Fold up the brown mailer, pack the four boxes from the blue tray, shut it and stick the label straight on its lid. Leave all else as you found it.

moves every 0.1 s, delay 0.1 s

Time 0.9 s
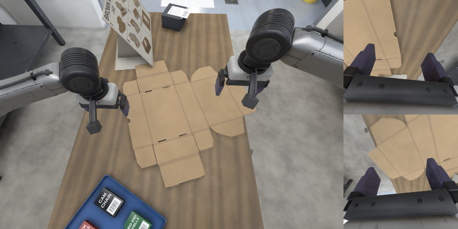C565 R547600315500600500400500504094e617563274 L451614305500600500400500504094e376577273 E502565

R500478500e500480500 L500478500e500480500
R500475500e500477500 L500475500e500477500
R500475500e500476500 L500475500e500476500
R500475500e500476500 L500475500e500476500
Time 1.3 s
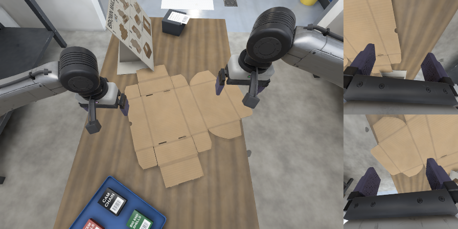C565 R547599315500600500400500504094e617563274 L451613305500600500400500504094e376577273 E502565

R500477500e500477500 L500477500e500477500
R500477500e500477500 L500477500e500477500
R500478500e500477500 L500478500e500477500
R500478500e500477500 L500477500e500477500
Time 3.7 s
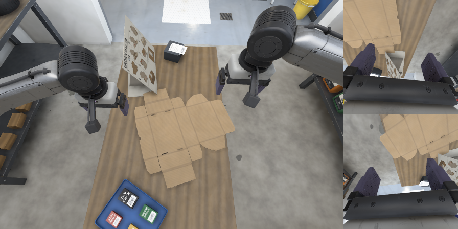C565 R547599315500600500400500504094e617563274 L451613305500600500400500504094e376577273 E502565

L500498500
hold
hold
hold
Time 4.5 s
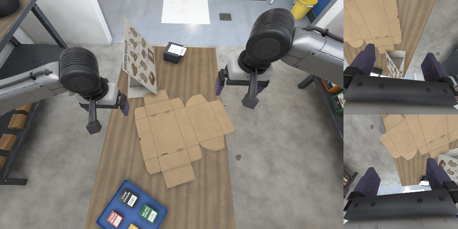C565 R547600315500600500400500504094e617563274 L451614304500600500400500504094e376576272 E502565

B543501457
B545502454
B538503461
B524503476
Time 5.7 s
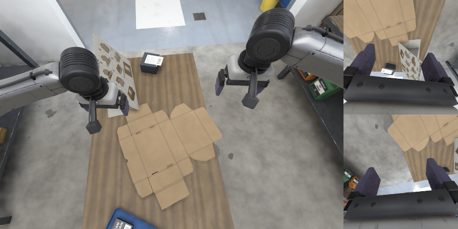C565 R547600315500600500400500504094e617563274 L451613305500600500400500504094e376577273 E502565

E503513
E504515
hold
hold
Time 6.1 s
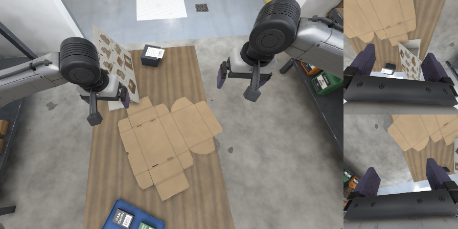C567 R548599315500600500400500505094e618562273 L452613306500600500400500505094e377576275 E503567

hold
hold
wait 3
R498510495500503500460 L503511502500499500460
R495522489500507500460 L507525505500499500460
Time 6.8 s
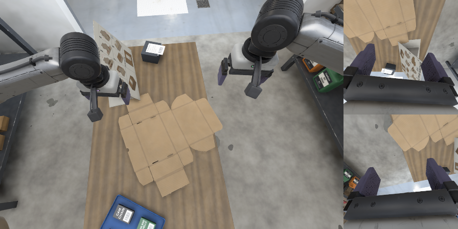C568 R548599315500600500400500506094e618562273 L452613307500600500400500505094e377576276 E503568

R492538480500511500460 L511542509500498500460
R489548475500515500500 L515553512500497500500
R488554472500517500500 L517561513500497500500
R487555471500517501460 L517563513501497500460e521529508
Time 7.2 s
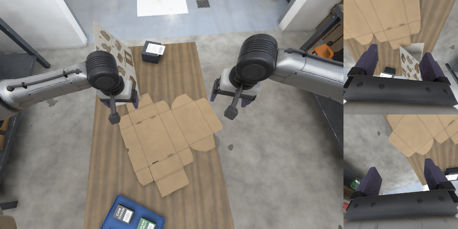C568 R544616306500600500403500524082e619569272 L457632311500600499400500501080e381584278 E503568

R487555471500517501460 L517563514501497500460
R487556471500517500460e494530500 L517562514501497500460
R488555471500517500460e493531499 L517562514501497500460
R488555471500517501460e492535497 L517562514501497499460
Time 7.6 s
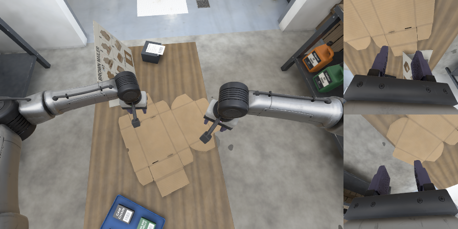C568 R539641293501600500412501548046e617582272 L465659317499600499400499497044e391597281 E503568

R487555471500517501460 L518563513500497499461
R487555471500518500467 L517563513500497500500
R488555471500518500500 L516562513501497500500e536529500
R488555471500517500500 L513561511e536527498
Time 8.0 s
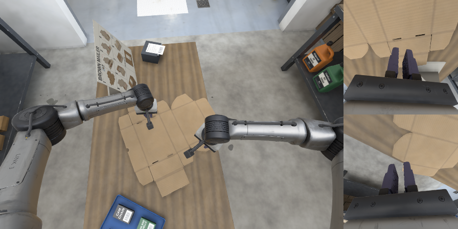C568 R534664281500600500428500569010e613599270 L472686322500600499400500493008e405611282 E503568

R487555471500517500500 L509556508501499500500e532525495
R487555472500517501500 L504549503501499500500e527523493
R488555474500515501500 L501534501
R491555478500513500500e485534482 L500521501
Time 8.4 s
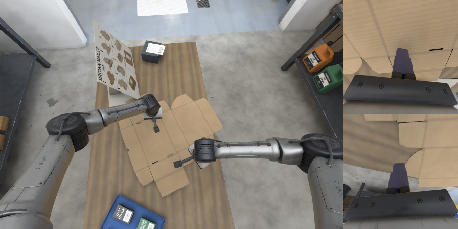C568 R529688269500600500448500585000e607617264 L475709325500600499400500491000e419622281 E503568

R494551486500508500500e486527485 L500509502
R497545495501504500500e487520489
R500533499
R500519500
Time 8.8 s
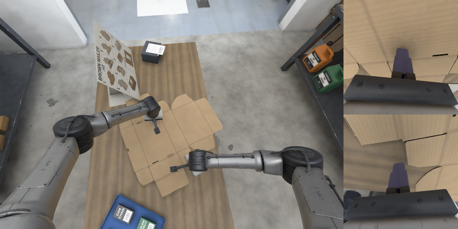C568 R526710263500600500457500590000e601629258 L475712325500600500400500491000e422624280 E503568

R501508500 L500500500
R500502500
hold
hold
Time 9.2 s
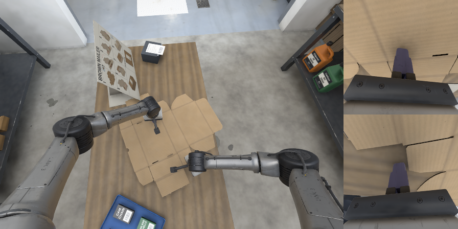C568 R526713263500600500457500590000e600631256 L475713325500600500400500491000e422624280 E503568

R500500500
R500502498 L500502498
R500504497 L500504496
R499504496 L499504495
R499504496 L499504496
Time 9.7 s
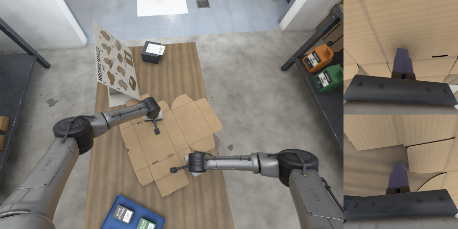C568 R526714263500600500457500590000e599632256 L475713324500600500400500491000e422625279 E503568

R499504497 L499504498
R500505499 L500505499
R500506500 L501506500
R500506500 L500506500
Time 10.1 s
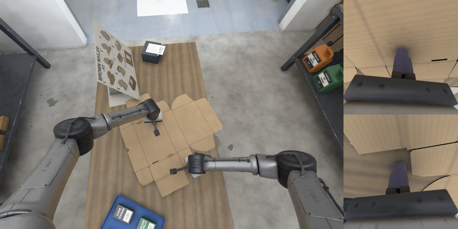C568 R526716262500600500457500590000e599633255 L475715323500600500400500491000e422626278 E503568

R500505500 L500506499
R500505500 L500506500
R500506500 L500506500
R500499500 L500500500
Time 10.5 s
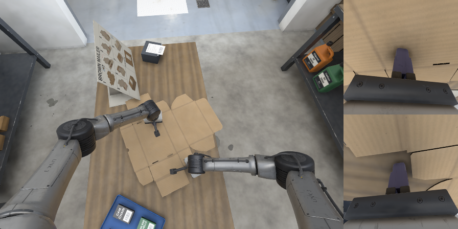C568 R526718262500600500457500590000e598634254 L475718323500600500400500491000e423627278 E503568

hold
hold
hold
hold
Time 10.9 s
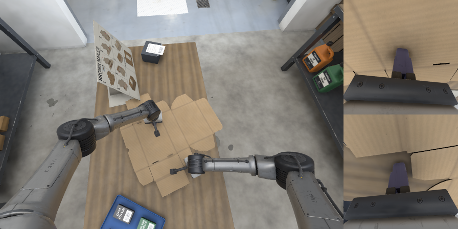C568 R526718262500600500457500590000e598634254 L475718323500600500400500491000e423627278 E503568

hold
hold
hold
hold
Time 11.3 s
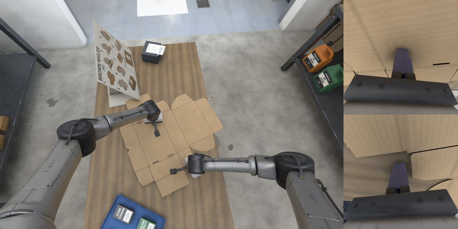C568 R526718262500600500457500590000e598634254 L475718323500600500400500491000e423627278 E503568

hold
hold
hold
hold
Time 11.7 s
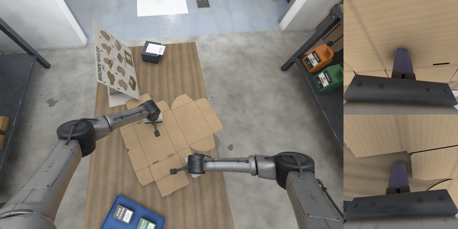C568 R526718262500600500457500590000e598634254 L475718323500600500400500491000e423627278 E503568

hold
hold
hold
hold
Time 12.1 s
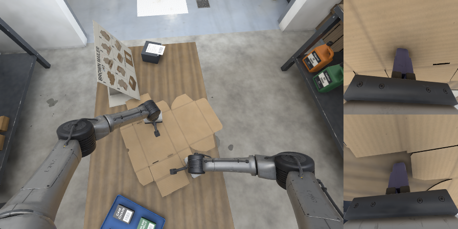C568 R526718262500600500457500590000e598634254 L475718323500600500400500491000e423627278 E503568

hold
hold
hold
hold
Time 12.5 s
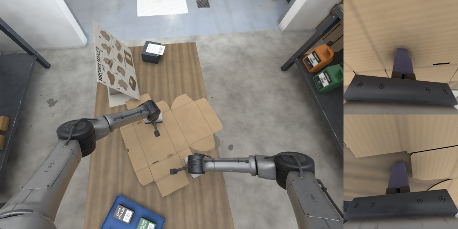C568 R526718262500600500457500590000e598634254 L475718323500600500400500491000e423627278 E503568

hold
hold
hold
hold
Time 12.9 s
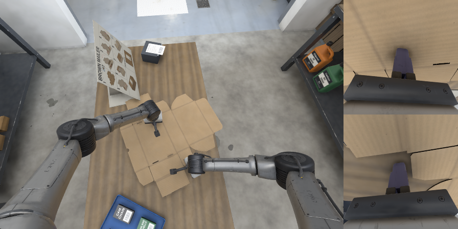C568 R526718262500600500457500590000e598634254 L475718323500600500400500491000e423627278 E503568

hold
R502500500 L500505500
R502501501 L500510500
R500501506 L500510500
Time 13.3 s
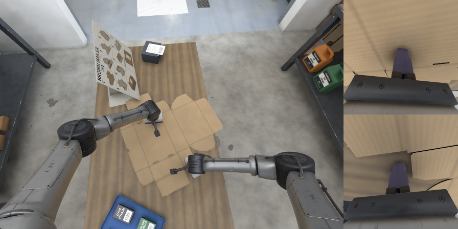C568 R526718262500600500457500590000e598634254 L475718323500600500400500491000e424627278 E503568

R496500511
R495499513
R496498510
R497495509500501501500
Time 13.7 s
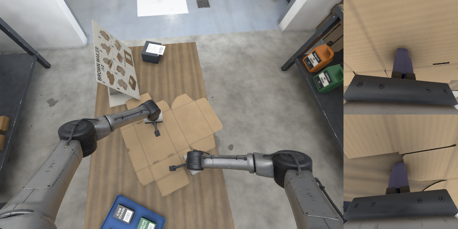C568 R525719265500600499457501590000e597634255 L475718324500600500400500491000e424627278 E503568

R497489509502500502500
R496484510509500505500
R494481512517500508500
R491480516523500511500e518507475
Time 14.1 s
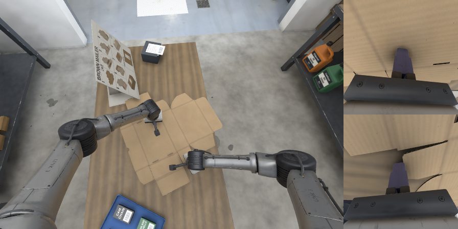C568 R525714267497600506457493590000e598633255 L475718324500600500400500491000e424627278 E503568

R489479521525500512500e516515465
R486481526524500512500e510517465
R484485531521500510500e501517471
R483492534514500507500e491514485
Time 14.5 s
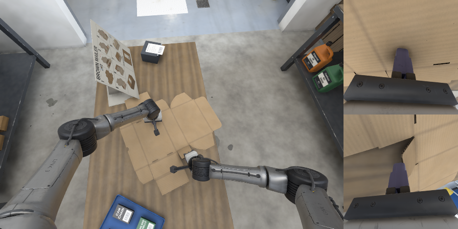C568 R521705274482591538461458582000e605637243 L474718325500600500400500491000e424627278 E503568

R484497531504500502500
R488501528497500498500
R487508528492500496500
R489515524487500495500
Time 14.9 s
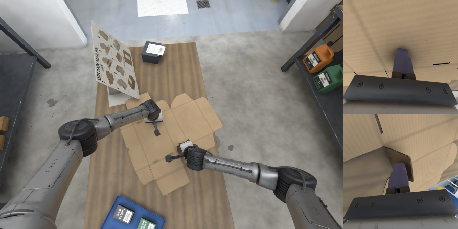C568 R515705288480589541462454580000e600641243 L475718324500600500400500491000e424627278 E503568

R491518520484500493500
R494519514483500492500
R495518508484500492500e471495522
R498515504486500493500
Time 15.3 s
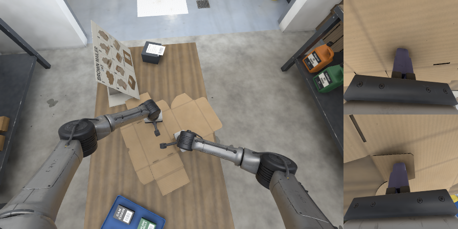C568 R511713296490598520458478588000e587640254 L475718324500600500400500491000e424628278 E503568

R499510502488500495540
R500497499493500497500
R501481498497500498500
R502463498498500499500
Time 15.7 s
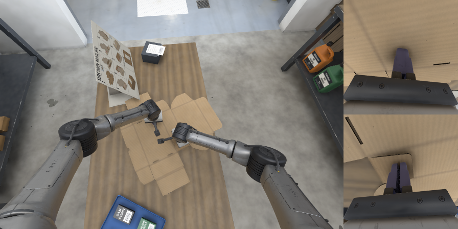C568 R510714298497600506457493590007e579638259 L475718324500600500400500491000e424628278 E503568

R502451497498500499500e516484512
R506452490497500499500e519484510
R509464480497500499500e520489503
R514484470497500499500
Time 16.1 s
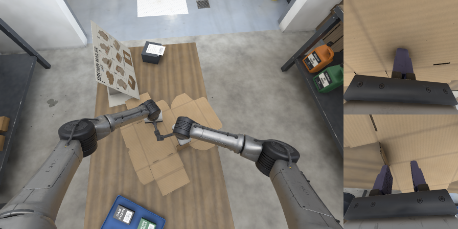C568 R511694295498600503457497590040e585633263 L475718324500600500400500491000e424627277 E503568

R515502467498500499500
R511518475498500499500
R504528488
R501532498
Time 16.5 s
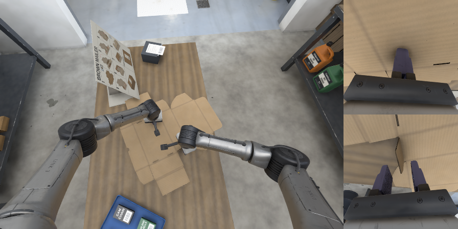C568 R516697285499600500457500590040e592633259 L475718324500600500400500491000e424627278 E503568

R500532500e491507496
R500525500
R500517499500500500460
R501509498
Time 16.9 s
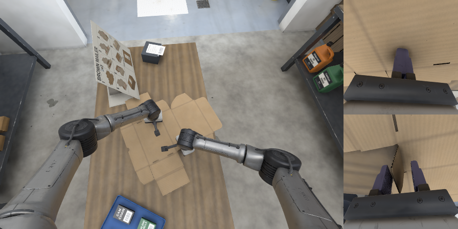C568 R516709286499600500457500590040e588637257 L475718324500600500400500491000e424628277 E503568

hold
hold
hold
hold
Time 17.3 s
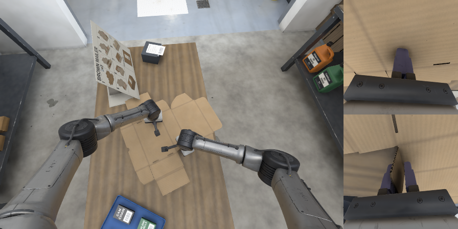C568 R516710286499600500457500590013e588638256 L475718324500600500400500491000e424628278 E503568

hold
hold
hold
hold
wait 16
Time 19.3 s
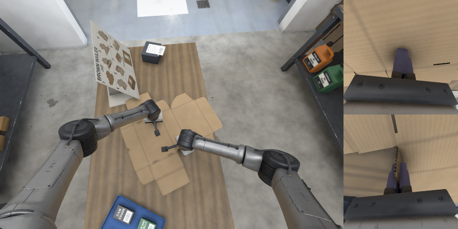C568 R515710286499600500457499590002e588638256 L475718324500600500400500491000e424628277 E503568

hold
hold
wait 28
L501500494
L501491494
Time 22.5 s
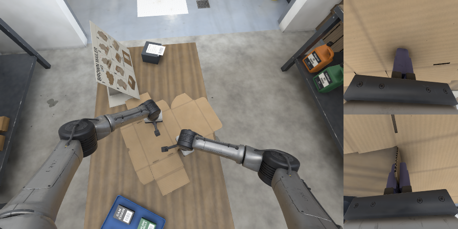C568 R515710286499600500457500590002e588638256 L475718324500600500400500491000e424628277 E503568

L500482497
L499478501
R501500498 L500485501
R502500496
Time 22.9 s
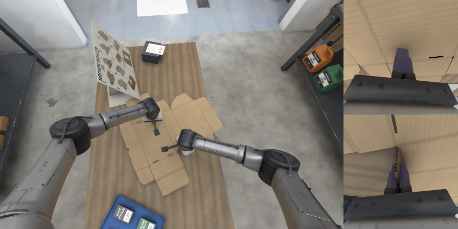C568 R516710285499600499457500590002e588638256 L475711323500600500400500491000e419625279 E503568

R503501494
R504501493
R503500493
R503501494
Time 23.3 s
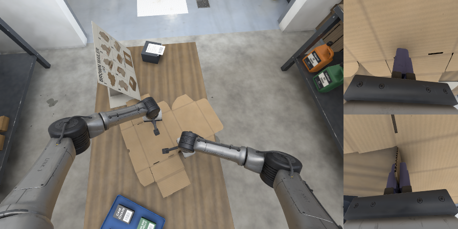C568 R517710283499600500457500590002e589638255 L475710323500600500400500491000e419624279 E503568

R503501494
R503500494
hold
hold
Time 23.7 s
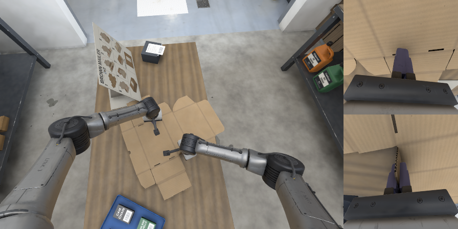C568 R518710280499600500457500590002e591638254 L475710323500600500400500491000e419624279 E503568

R500501500
hold
R500500500500500500510 L498500500
L489499500502499500500
L476498500505497499500
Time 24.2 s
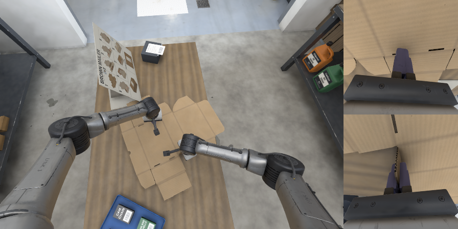C568 R518710280499600500457500590002e591638254 L475710323500600500400500491000e419624279 E503568

L459497499509496498500e458492489
R499501500 L445495499512495498500e447489484
R499503500 L438494499513495498500e444488478
R500505499 L439495501513495498500e450489475
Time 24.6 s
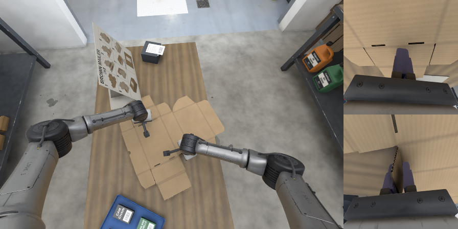C568 R518710280499600500457500590012e591638254 L459709323501599513401503485000e402621274 E503568

R501506499 L444496511513494498500e461490477
R500506500 L448497523513494497500e473492483
R500506501 L452499535513495497500e485495490
R500505501 L455501543513495498500e496499497
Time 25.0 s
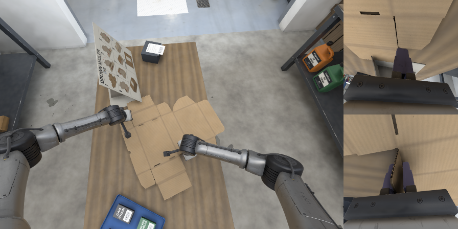C568 R518712280499600500457500590012e590639253 L434707327503595532403510478000e385617265 E503568

R500503500 L462504544512495499500e505502503
R500501500500500500488 L470506540510496499500
L480510534506498499500
L488514527
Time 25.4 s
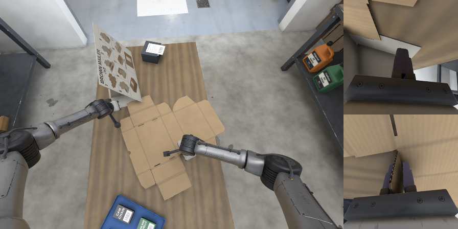C568 R518713280499600500457500590012e590639253 L417708345502588547405516474000e386617265 E503568

L496514518
L499513511
L500512505
L500512501
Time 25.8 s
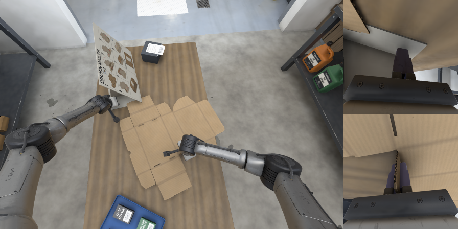C568 R518713280499600500457500590002e590639253 L413714353503587549405518474000e396621270 E503568

L500509499
L500509499
hold
hold
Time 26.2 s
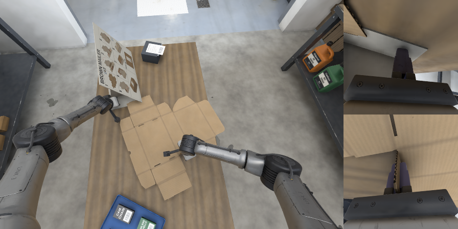C568 R518714280499600500457500590002e590639253 L413716354503587549405518474000e398622271 E503568

L500510499
L500511499
R502500499 L500513499
R503500498
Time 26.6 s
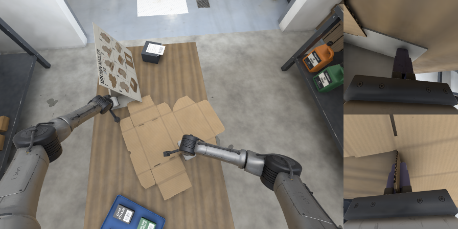C568 R518714280499600500457500590002e590639253 L413716354503587549405518474000e398622271 E503568

R504500497 L500514499
R505500496
R506500496
R507501495
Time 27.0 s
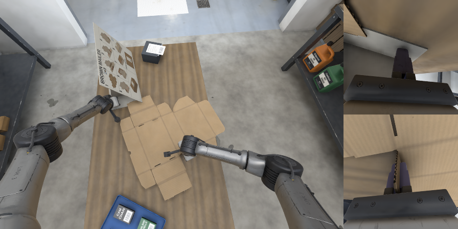C568 R518713280498600501457499590002e591639252 L414716354504587548405518474000e399622271 E503568

R509501494
R510501493
R510502493
R511502492
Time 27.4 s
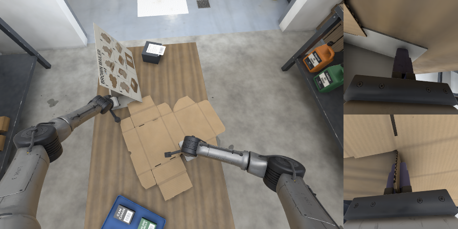C568 R519713280497600502457497590002e592639252 L414716354504588548405518474000e399622271 E503568

hold
hold
R510503492
hold
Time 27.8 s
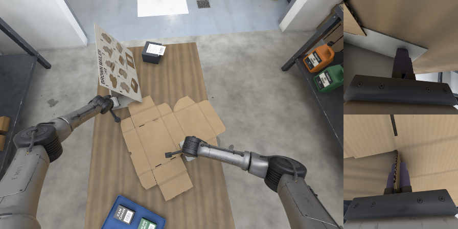C568 R519713280497600502457497590002e593639251 L414716354504588548405518474000e399622271 E503568

hold
hold
hold
hold
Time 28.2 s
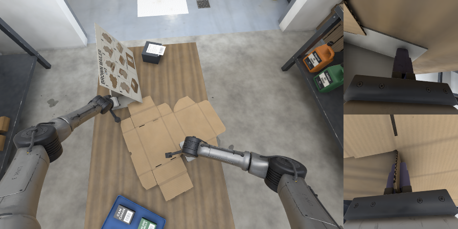C568 R519713280497600502457497590002e593639251 L414716354504588548405518474000e399622271 E503568

hold
hold
hold
hold
R509502493498501497500
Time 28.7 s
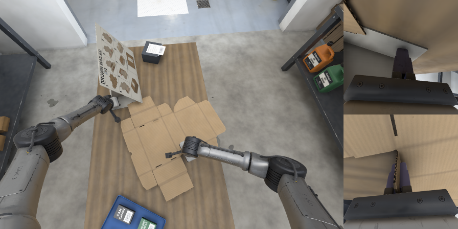C568 R520713280497600502457497590002e593639251 L414716354504588548405518474000e399622271 E503568

hold
R510502492
R511503492
R511503492
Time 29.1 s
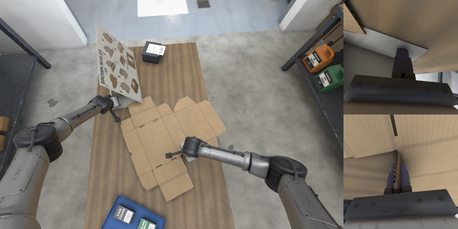C568 R520713279497600502457497590002e594639251 L414716354504588548405518474000e399622271 E503568

R512503491
R512503491
R513503491 L499514498502499502500
R514503491
